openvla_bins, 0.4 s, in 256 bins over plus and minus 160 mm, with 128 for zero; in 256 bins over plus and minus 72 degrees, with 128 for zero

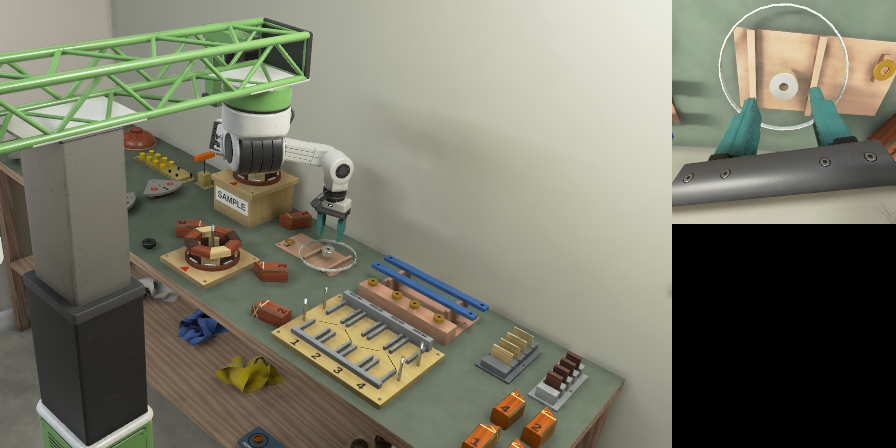R -17 29 2102, -10 87 48, -89 -29 34, 54. Base. Camera 1126, 10 -87 -48

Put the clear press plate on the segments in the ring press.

127 142 135 128 128 128 146 128 128 128
